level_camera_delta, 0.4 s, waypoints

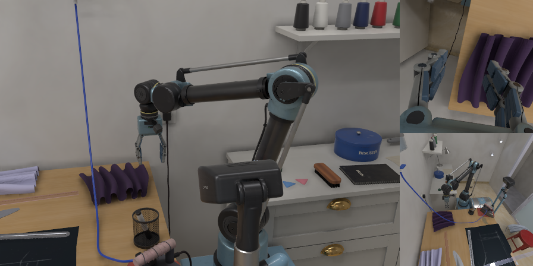R -175 699 1493, 0 100 0, -97 0 -22, 70. Camera 1636, 0 37 93, 100 -1 0

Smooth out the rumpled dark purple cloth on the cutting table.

R471581556500509500472
